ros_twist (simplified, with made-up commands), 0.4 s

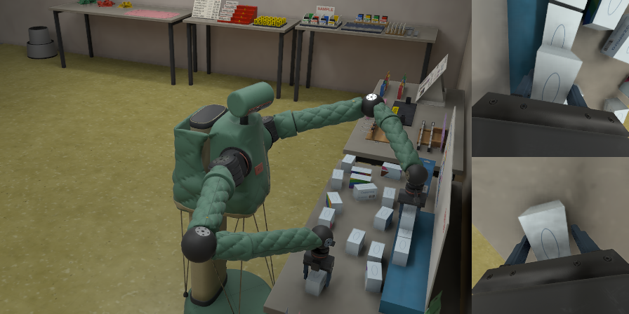R 546 -406 35, 0 1 -100, 100 -8 0, 79. L 832 7 157, 0 0 -100, -100 0 0, 55. Base. Camera 825 -1901 1334, -35 82 -46, 92 39 1

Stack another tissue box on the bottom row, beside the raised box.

right_twist: {linear: {x: 0.001, y: 0.000, z: 0.000}, angular: {x: 0.00, y: 0.00, z: 0.00}}
right_gripper: {position: 0.049}
left_twist: {linear: {x: 0.000, y: 0.002, z: -0.002}, angular: {x: -0.01, y: 0.00, z: 0.00}}
left_gripper: {position: 0.083}
cmd_vel: {linear: {x: 0.000, y: 0.000}, angular: {z: 0.000}}
